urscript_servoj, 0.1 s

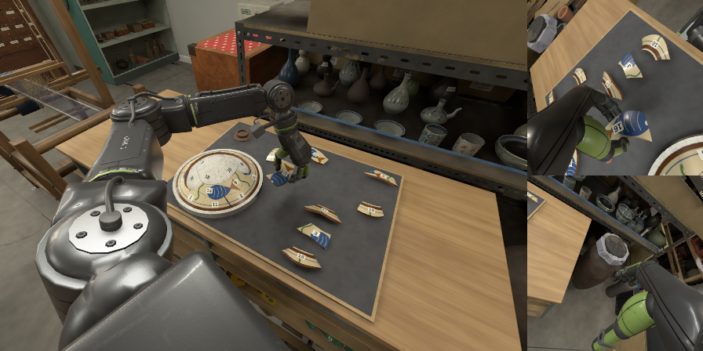R joints 45 94 -4 129 96 -91 39, 333 -353 363, 0 0 -100, 100 0 0, 96, tips 15 -12 123, 21 106 124, 4 106 125, -13 107 122, -28 104 102. L joints 71 67 -71 95 98 -78 -52, 445 342 129, -4 28 -96, -21 94 28, 33, tips 16 -23 124, 24 -72 125, 6 -70 125, -10 -43 56, -22 -42 51. Torso joints 421. Base. Head 46 46. Camera 78 58 592, 49 50 -72, 71 -70 0
servoj([0.7932, 1.6357, -0.0693, 2.2522, 1.6708, -1.5905, 0.6759]) # right
rq_move(0) # right
set_thumb([0.015, -0.012, 0.123]) # right
set_index([0.021, 0.106, 0.124]) # right
set_middle([0.004, 0.106, 0.125]) # right
set_ring([-0.013, 0.107, 0.122]) # right
set_little([-0.028, 0.104, 0.102]) # right
servoj([1.2337, 1.1684, -1.2366, 1.6647, 1.7118, -1.3657, -0.9105]) # left
rq_move(166) # left
set_thumb([0.016, -0.023, 0.124]) # left
set_index([0.024, -0.072, 0.125]) # left
set_middle([0.006, -0.070, 0.125]) # left
set_ring([-0.010, -0.043, 0.056]) # left
set_little([-0.022, -0.042, 0.051]) # left
set_torso([0.421])
set_base([0.000, 0.000, 0.0000])
set_head([0.7950, 0.8002])

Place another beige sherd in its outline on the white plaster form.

servoj([0.8156, 1.6318, -0.0921, 2.2533, 1.6679, -1.5936, 0.6762]) # right
servoj([1.2475, 1.2293, -1.2558, 1.6190, 1.6547, -1.3416, -0.7474]) # left
rq_move(206) # left
set_thumb([0.017, -0.034, 0.122]) # left
set_index([0.024, -0.066, 0.124]) # left
set_middle([0.006, -0.065, 0.124]) # left
set_little([-0.021, -0.041, 0.051]) # left
set_base([0.000, 0.000, 0.0001])
set_head([0.7932, 0.8001])
